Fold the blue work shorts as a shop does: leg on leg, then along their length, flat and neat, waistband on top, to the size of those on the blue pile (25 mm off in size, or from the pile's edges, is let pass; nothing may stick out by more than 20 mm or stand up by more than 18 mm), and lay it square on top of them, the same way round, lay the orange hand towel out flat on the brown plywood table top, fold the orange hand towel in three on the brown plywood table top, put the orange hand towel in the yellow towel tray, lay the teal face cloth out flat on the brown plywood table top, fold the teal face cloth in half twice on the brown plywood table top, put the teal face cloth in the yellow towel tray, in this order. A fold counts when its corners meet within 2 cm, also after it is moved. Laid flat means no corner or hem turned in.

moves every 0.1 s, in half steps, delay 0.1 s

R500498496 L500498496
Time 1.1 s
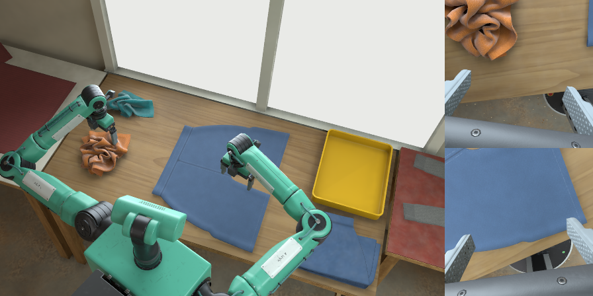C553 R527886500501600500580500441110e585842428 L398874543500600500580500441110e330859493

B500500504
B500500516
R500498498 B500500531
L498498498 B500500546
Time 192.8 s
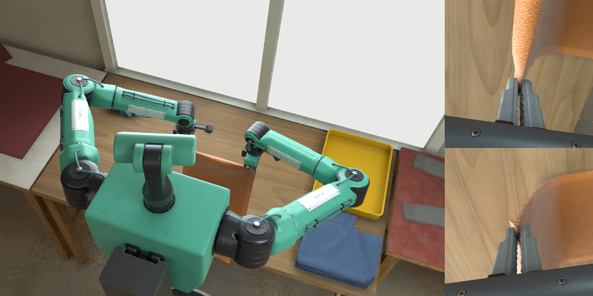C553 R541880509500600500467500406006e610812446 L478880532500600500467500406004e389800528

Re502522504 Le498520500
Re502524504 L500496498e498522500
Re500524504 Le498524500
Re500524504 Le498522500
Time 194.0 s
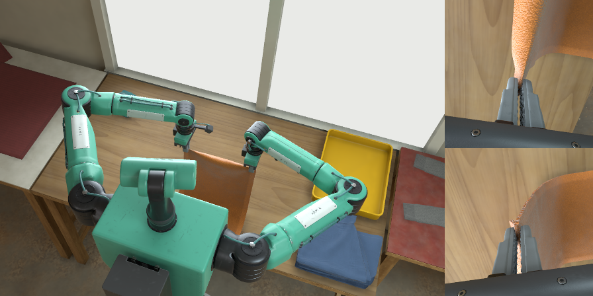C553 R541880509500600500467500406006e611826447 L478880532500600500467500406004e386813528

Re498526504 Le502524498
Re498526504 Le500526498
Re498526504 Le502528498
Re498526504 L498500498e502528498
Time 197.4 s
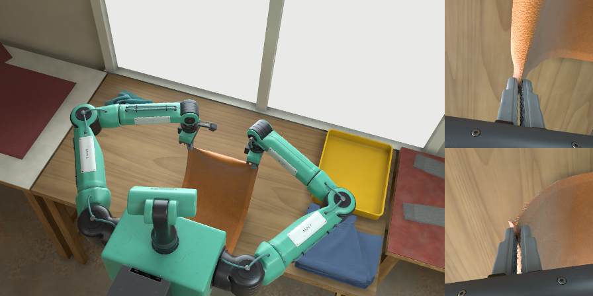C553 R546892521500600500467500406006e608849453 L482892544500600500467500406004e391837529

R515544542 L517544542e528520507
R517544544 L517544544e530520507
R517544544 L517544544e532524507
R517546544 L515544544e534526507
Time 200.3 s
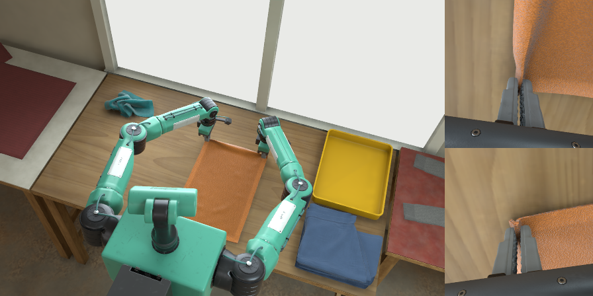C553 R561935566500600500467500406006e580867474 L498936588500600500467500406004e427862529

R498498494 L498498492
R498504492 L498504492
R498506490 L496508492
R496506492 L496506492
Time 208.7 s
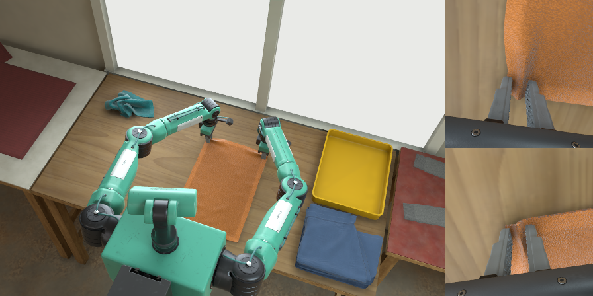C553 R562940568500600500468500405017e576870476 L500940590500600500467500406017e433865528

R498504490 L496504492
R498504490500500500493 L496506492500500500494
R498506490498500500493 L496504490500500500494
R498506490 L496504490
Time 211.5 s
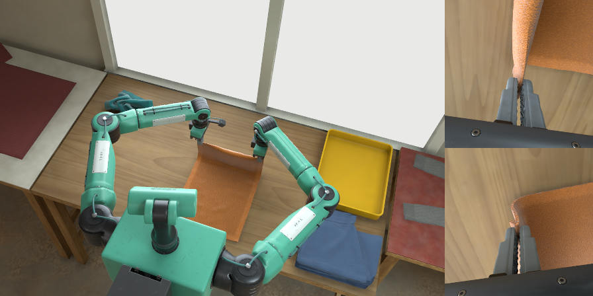C553 R553912542500600501467501406004e600858460 L490912563500600500467500406005e403850531

R487518462504500498500 L485520460506500498500
R487530462504500498500 L485530460506500498500e474506497
R487534462506500498500e506512494 L487534462506500498500e480510497
R485536462506500498500e513520480 L487534464506500498500e480516499
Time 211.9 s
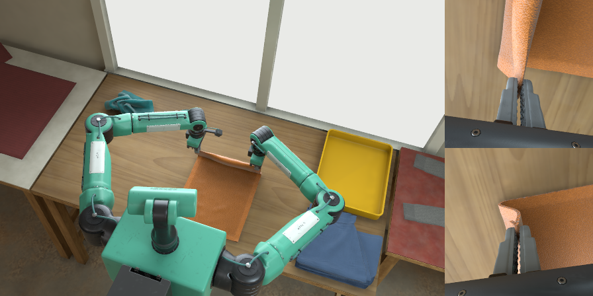C553 R550918534502600504467505406004e604860456 L488918555502600505467505406005e397851530

R487536462506500498500 L487538462506500498500e482522497
R487534462508500498500 L487534464506500498500e482516497
R487532462508500498500 L487532464506500498500
R487530462508500498500 L487528464508500496500
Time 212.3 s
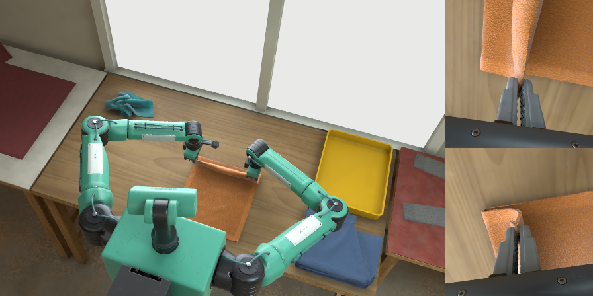C553 R547926526503599510467510406004e608864451 L485926548503600509467510406005e393854529

R487528464508500498500 L485530462508500496500
R487530464508500498500 L485530462508500496500
R487530466508500496500 L487530464508500498500
R489526470508500496500 L489524472508500498500
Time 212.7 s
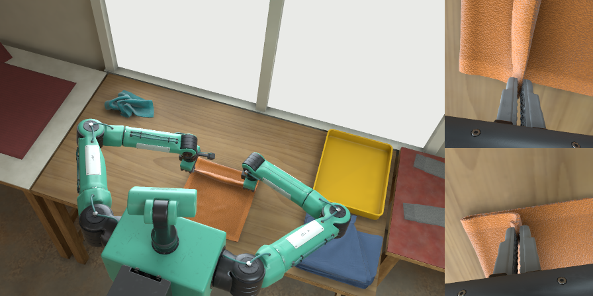C553 R545932519505599515467516407004e610868447 L482932540506599515467516407005e388858528

R491520476506500498500 L491520476506500498500
R494512484504500498500 L494512484
R496506490 L498506490502500500500
R498502494502500500500 L498502494502500500500
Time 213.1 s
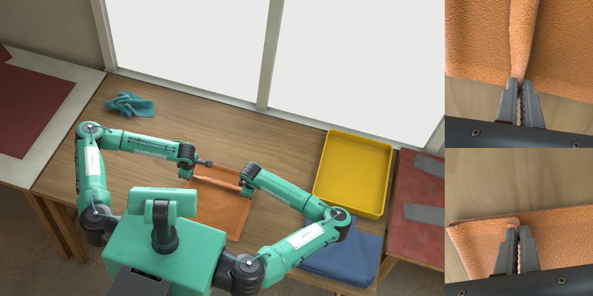C553 R544936516507598518467520408004e611870445 L481936537507598518467519407005e387860528

hold
hold
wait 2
L500498500
R500500500
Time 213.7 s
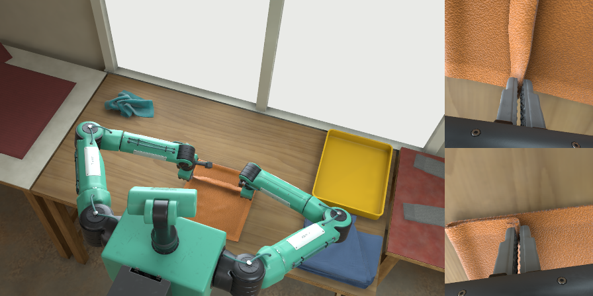C553 R544936515506598519467520408004e611870445 L481936537507598519467520408005e387860528

hold
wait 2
R498498496 L500500496
R496498494502498498500 L498500492502500500500
R496498492 L498500490
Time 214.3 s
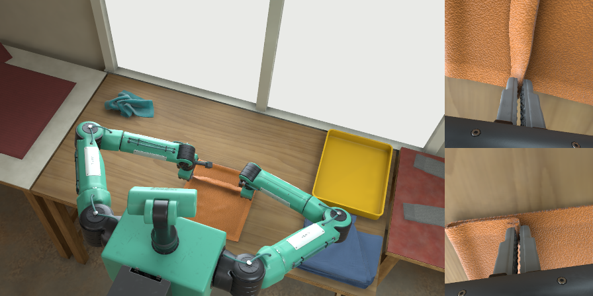C553 R543936515507598519467520408004e611870445 L481936536507598519467520408005e387860528

R496498490 L498498492
L498498494
hold
hold
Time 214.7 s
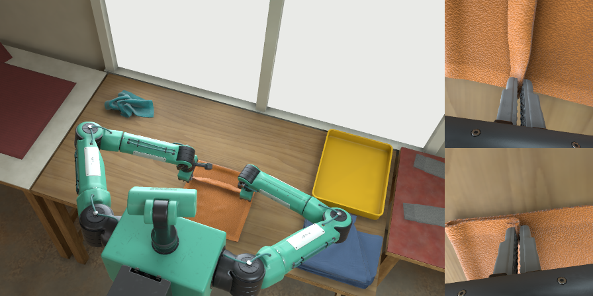C553 R543936514507598520468521408004e611870445 L481936535507598519467521408005e387860528

hold
R500496496500500500510 L498498496
R498496494498500500515 L498498494498500500514
R496496490496500502500 L496498490496500502500
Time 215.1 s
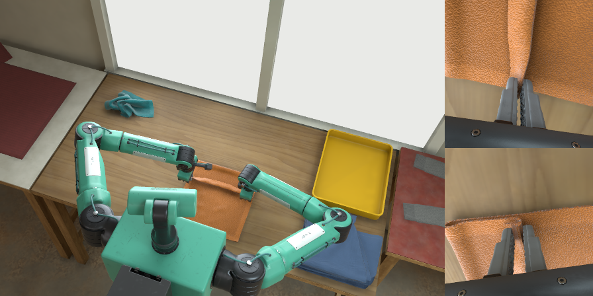C553 R543936514507598519468520407019e611870445 L481936535507598519467520408009e387860528

R494496486492500504512 L494496484492500502522
R493498478488500504500 L491496478490500502500
R491498472486500504500 L489498472486500504500e502498500
R487500468486500504500 L489502468486500506500e504496502
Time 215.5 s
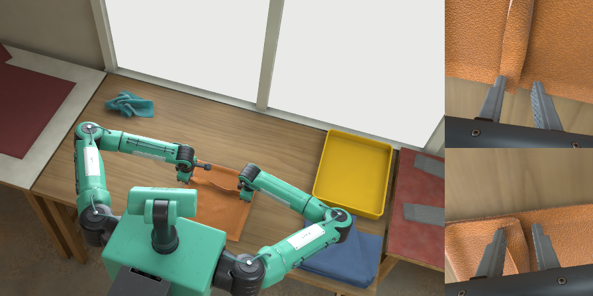C553 R541936510504599511467512406031e611870445 L479936531504599511467512406031e386860528

R487502466486500504500 L489502466486500506500
R487502466488500504500 L487502466488500504500
R489498468492500504500 L487498468492500502500
R489498468494500502500 L487498468494500502500
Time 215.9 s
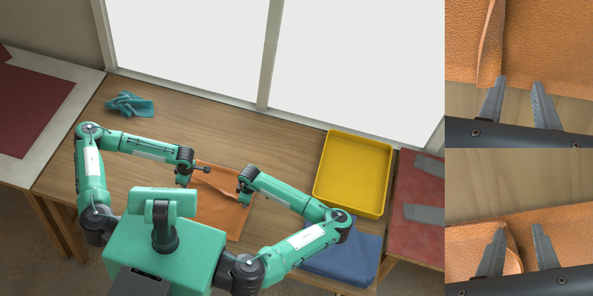C553 R539936503501600503467503406031e611871444 L477936524501600503467503406031e386860527

R489498470494500502500 L489498470494500502500
R489494474 L491494474
R491488476 L493488476
R491480480 L493480478
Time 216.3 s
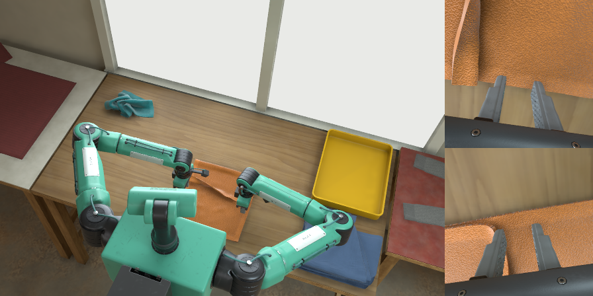C553 R537935497500600500467500406031e612871442 L475935519500600500467501406031e385860527

R493474482 L493474480
R496474486e502482502 L494474486
R496478488 L496478490
R496482492 L498484494
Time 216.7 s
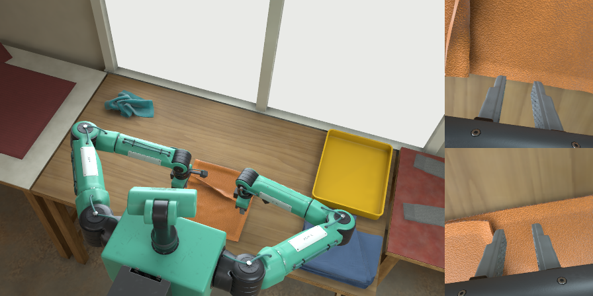C553 R536930495500600500467500406031e613868442 L474930516500600501467501406031e383858527

R498488496 L498490496
L498494496
hold
hold
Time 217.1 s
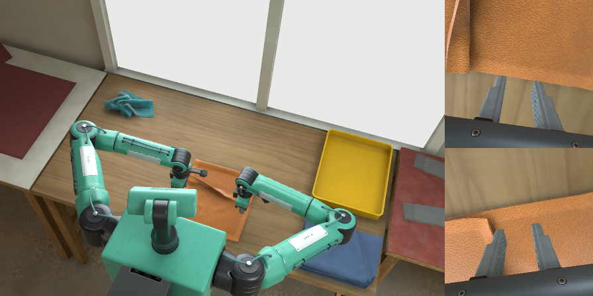C553 R536929494500600500467500406031e613867442 L474929515500600500467501406031e383857527

hold
L502498504
L504498508
L506498516
L511498526
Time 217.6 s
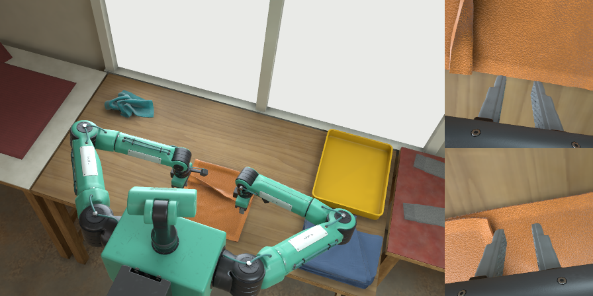C553 R536929494500600500467500406031e613867442 L474929517500600500467500406031e384857527

L517498536e518492505
R500498498 L519498543
L521498547500500500500
L521498547
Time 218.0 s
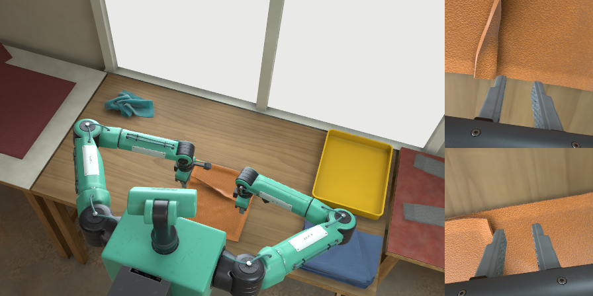C553 R536929494500600500467500406031e613867442 L478929526500600500467500406031e387856528

L521498547
L521500549
L522506553
L522510553
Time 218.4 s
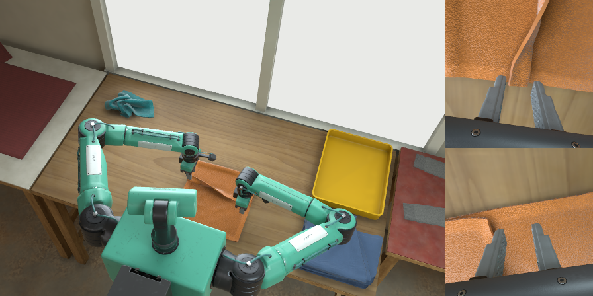C553 R536929494500600500467500406031e613867442 L483930537500600500467500406031e392857529

L517516544
L511520530
L504526512e516510502
L500528502
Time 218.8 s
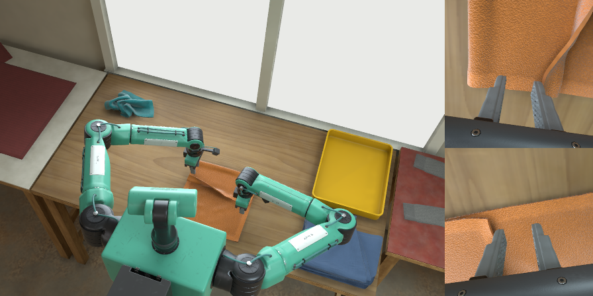C553 R536929494500600500467500406031e613867442 L486934545500600500467500406031e396859530

L498522496
L500514496
hold
hold
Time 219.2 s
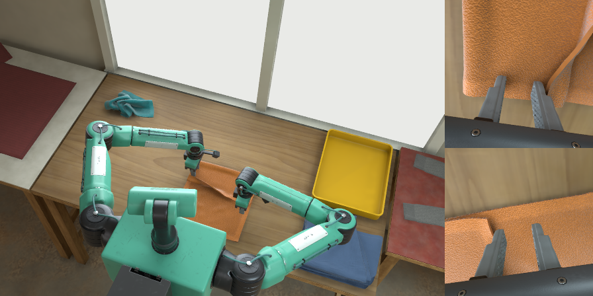C553 R536929494500600500467500406031e613867442 L486938544500600500467500406031e396861530

L498498498
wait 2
R498498496 L498498494
R498498494 L496498490
R498498492 L494498484
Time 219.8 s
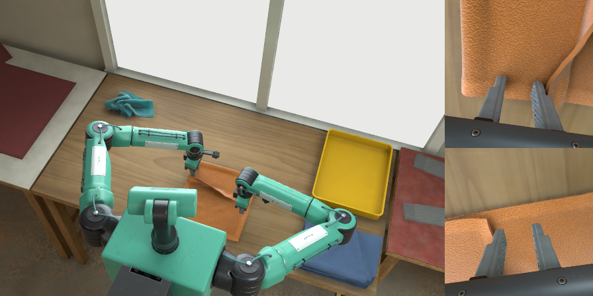C553 R536929494500600500467500406031e613867442 L485938543500600500467500406031e396861529

R496498490 L491498478
R494500484 L489500472
R493500480500502500500 L485500466
R493498478 L485498462
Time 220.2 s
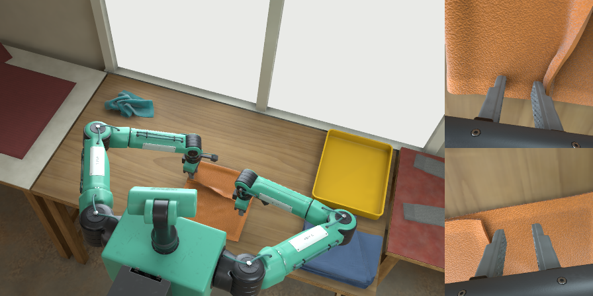C553 R535929491500600500467500406031e614868441 L483938538500600500467500406031e393861529

R491498478 L485498460
R491498476 L485498462
R491498474 L487498462e492498498
R491498474 L487494462e494496498
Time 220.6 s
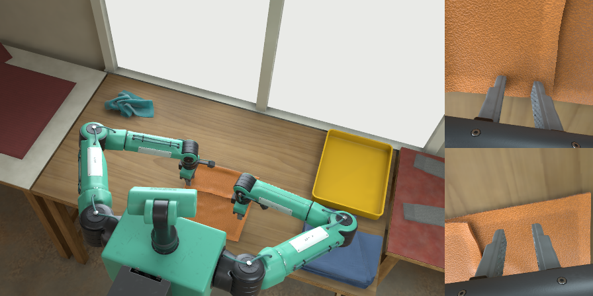C553 R533929486500600500466500406031e614868440 L480938530500600500467500406031e390861528

R491498476 L487490466e494496498
R493500478 L487480470e492492498
R493502480 L487470472e490488498
R495500482 L487466472e490486498
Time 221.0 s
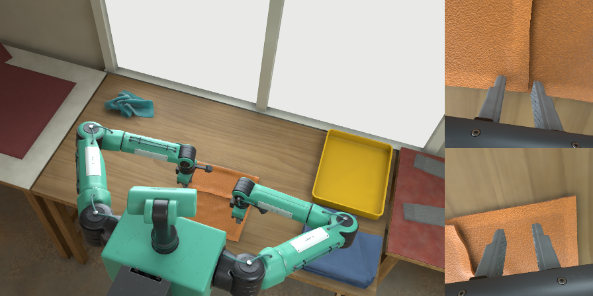C553 R532929482500600500466500406031e615868439 L478934524500600500467501406031e387859528

R496500484 L485470472e490488498
R496500486 L485480472e492492498
R494500486 L487490470
R496500486 L485498466
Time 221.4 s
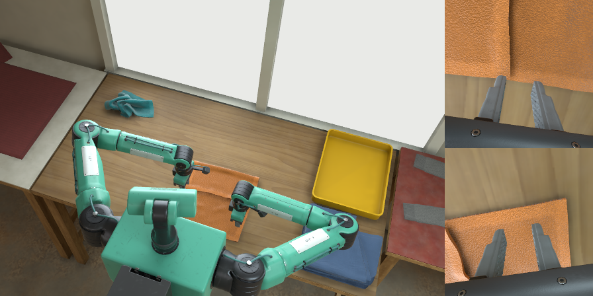C553 R531929479500600500466500406031e615869438 L475930518500600500467500406031e385857527

R496500488 L485498464
R496500488 L485498462
R496500488 L485498460
R498500490 L483500460
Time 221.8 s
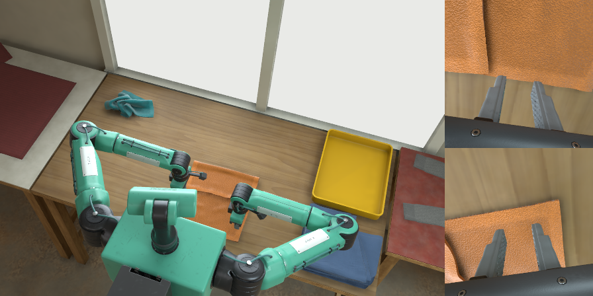C553 R530930477500600500466500406031e615870438 L472930510500600500467500406031e383858527

R498500490 L483500462
R496500490 L483498462
R496502490 L483498460
R496502488 L485498460e498496500
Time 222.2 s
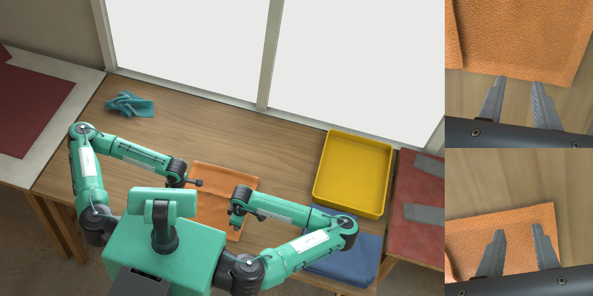C553 R530930475500600500466500406031e615870438 L469930502500600500467500406031e381859526

R496502486 L485498462e498496500
R496502484 L485500464
R494504484 L485502466
R494506484 L487506472
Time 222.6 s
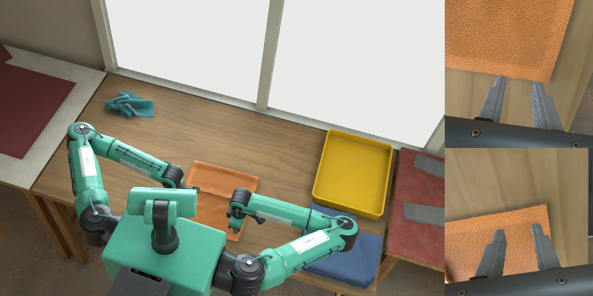C553 R529931472500600500466500406031e615871437 L466930495500600500467500406031e380859526

R494508484 L491510478
R496506488 L494510484
R498502492 L496506492
R498500496 L498502496
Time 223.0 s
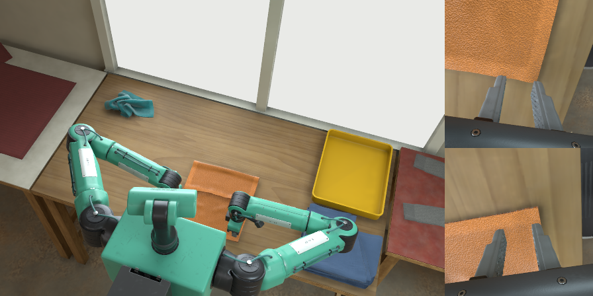C553 R528933470500600500466500406031e615872437 L464932492500600500467500406031e380861526

hold
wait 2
R500500498 L500500498
R500502498 L500502498
R500506496 L500506498
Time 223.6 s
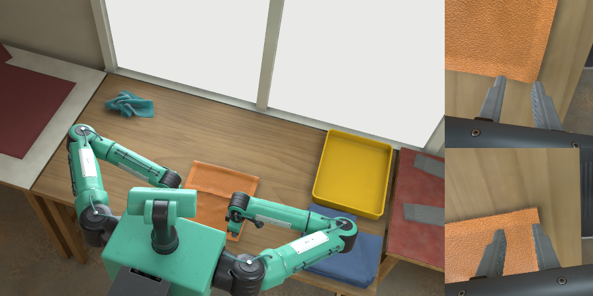C553 R528933470500600500466500406031e615873437 L465933492500600500467500406031e380861526

R500508496 L500508496
R500510496 L502512496
R500514496 L502514496500500502500
R500516496 L502516496
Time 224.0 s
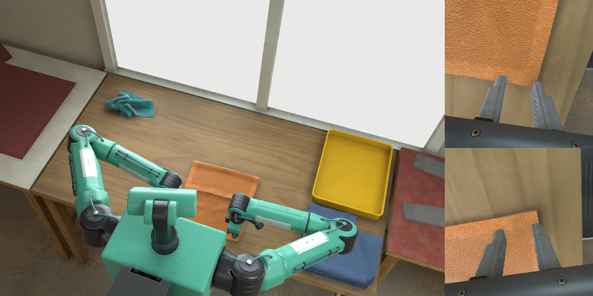C553 R528936469500600500466500406031e615874436 L465936491500600500467500406031e381863526

R500514496500498500497 L502516494
R500512496 L502512494
R500510496 L500508496
R500506496 L500506498
